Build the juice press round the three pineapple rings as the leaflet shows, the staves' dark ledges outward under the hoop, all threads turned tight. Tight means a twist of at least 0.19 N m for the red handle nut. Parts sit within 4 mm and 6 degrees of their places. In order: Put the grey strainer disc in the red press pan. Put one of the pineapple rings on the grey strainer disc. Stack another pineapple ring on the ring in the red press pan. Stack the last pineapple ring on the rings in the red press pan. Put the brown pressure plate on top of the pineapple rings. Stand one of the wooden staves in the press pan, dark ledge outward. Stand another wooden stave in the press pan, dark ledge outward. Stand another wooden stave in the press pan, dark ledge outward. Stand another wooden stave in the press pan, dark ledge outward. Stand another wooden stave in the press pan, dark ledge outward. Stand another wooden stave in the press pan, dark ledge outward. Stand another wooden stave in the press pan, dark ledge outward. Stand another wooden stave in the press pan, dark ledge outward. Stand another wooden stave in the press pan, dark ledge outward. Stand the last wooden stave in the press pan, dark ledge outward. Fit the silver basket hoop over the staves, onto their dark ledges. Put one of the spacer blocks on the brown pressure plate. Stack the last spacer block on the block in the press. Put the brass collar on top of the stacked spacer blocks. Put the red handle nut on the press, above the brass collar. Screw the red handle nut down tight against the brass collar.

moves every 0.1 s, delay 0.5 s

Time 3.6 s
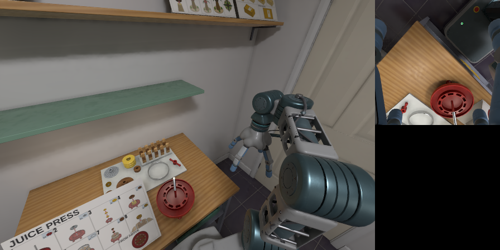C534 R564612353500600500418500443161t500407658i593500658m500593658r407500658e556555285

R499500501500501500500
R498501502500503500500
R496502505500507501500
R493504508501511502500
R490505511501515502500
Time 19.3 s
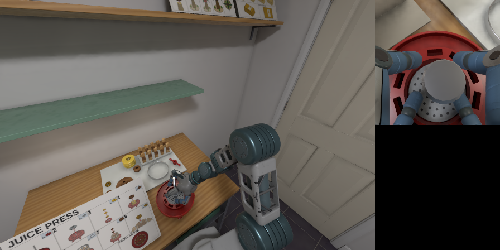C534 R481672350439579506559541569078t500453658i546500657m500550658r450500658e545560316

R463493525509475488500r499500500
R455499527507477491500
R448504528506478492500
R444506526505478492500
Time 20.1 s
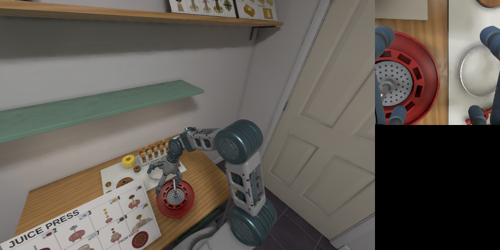C534 R461661366467594501508502600146t500417658i582500658m500582657r418500657e525563327

R441509523504478493500
R443509524504478493500
R447509526504478493500
R454509529503480494500
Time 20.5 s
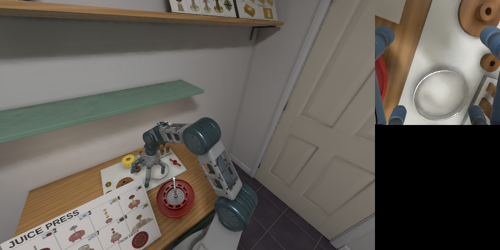C534 R436664376478598499474496597146t500417658i582500658m500582657r418500657e501573340

R463508531503482494500
R474507529502485495500
R483505524502489497500
R492503516502494498500
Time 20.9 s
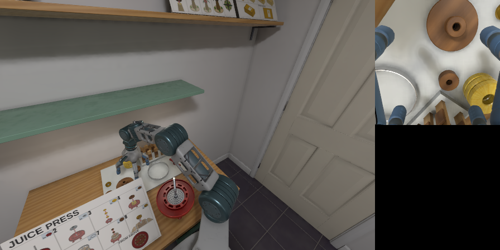C534 R415667384489599498447495584146t500417658i582500658m500582657r418500657e481583348

R498500508
R500499503501500500500
hold
hold
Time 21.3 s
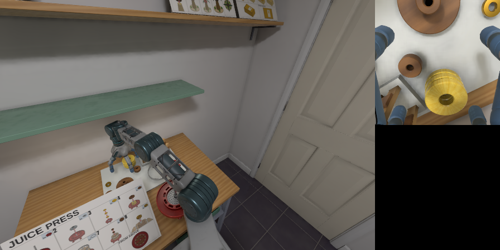C534 R398671397499600499424500565146t500417658i582500658m500582657r418500657e455602355

R499507501
R499513501
R499517500
R500516500e502510501
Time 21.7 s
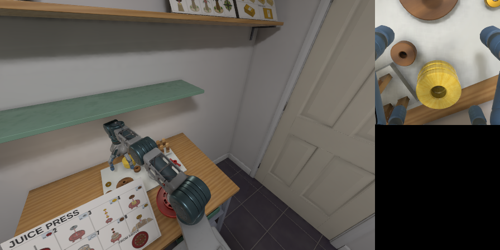C534 R396671400500600500421500562146t500417658i582500658m500582657r418500657e452604355

R500515500e500510502
R500513501t500505500i495500500m500493500r506500500
R500508500t500511500i489500500m500487500r512500500
Rt500511500i489500500m500487500r512500500
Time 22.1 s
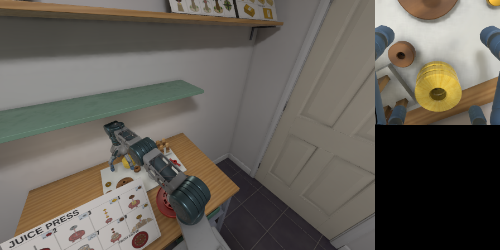C534 R396675400500600500421500562146t500417658i582500658m500582657r418500657e452606355

Rt500510500i490500500m500494500r505500500
Rt500504500i496500500m500499500r505500500
Rt500499500i500500499m500498501r501500501
Rt500502500i495500501m500491501r508500501
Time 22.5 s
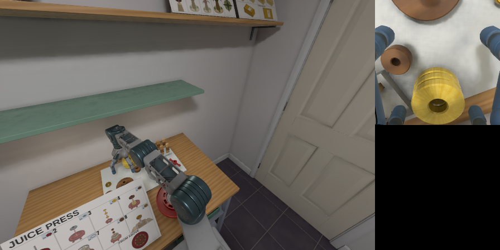C534 R396682400500600500421500562139t500421658i579500658m500579657r421500657e452610355

Rt500509500i485500500m500481500r517500500
Rt500515500i476500500m500473499r526500499
Rt500513499i480500498m500474498r526500498
Rt500493500i511500500m500501500r501500500
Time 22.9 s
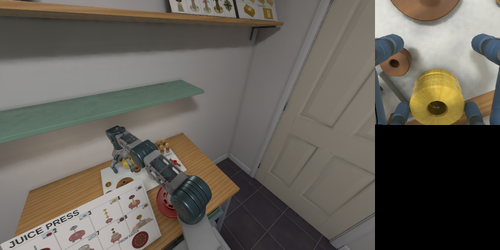C534 R396682400500600500421500562121t500431658i569500658m500571657r429500657e452609355

Ri518500500
Rt500490500
hold
R500499500m500497500r502500500
